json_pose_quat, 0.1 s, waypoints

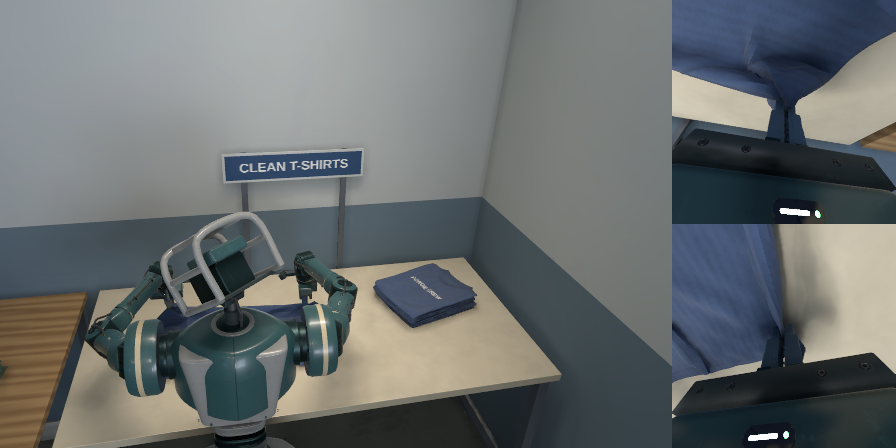R 623 -260 841, 1 0 -100, 100 -8 1, 4. L 646 233 889, 40 -1 -92, 1 100 0, 2. Base. Camera -985 -22 2045, 87 -19 -46, -19 -98 3
{"right": {"position": [0.623, -0.260, 0.841], "rotation": [0.005, 0.735, 0.678, 0.005], "gripper": 0.004}, "left": {"position": [0.646, 0.233, 0.889], "rotation": [0.203, 0.005, 0.979, -0.003], "gripper": 0.002}, "base": [0.000, 0.000, 0.000]}

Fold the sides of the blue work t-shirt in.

{"right": {"position": [0.599, -0.261, 0.843], "rotation": [-0.023, 0.724, 0.689, -0.019], "gripper": 0.002}, "left": {"position": [0.609, 0.235, 0.883], "rotation": [0.093, -0.025, 0.995, -0.001], "gripper": 0.001}}
